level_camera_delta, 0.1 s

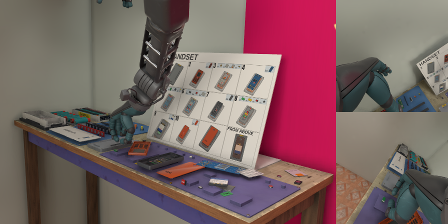R -132 272 958, -7 100 -1, -65 -3 76, 4, tips 18 33 106, 18 61 108, 6 43 74, -10 40 66. L -177 -149 1178, 0 100 0, -73 0 -69, 96, tips 15 12 123, 21 -106 124, 4 -106 125, -13 -107 122. Base. Camera 296, 0 18 98, 100 -2 0

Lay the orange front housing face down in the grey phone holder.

R502499500500504500509t499491500i499510499m500500500r500500499 L500500500 B500500500
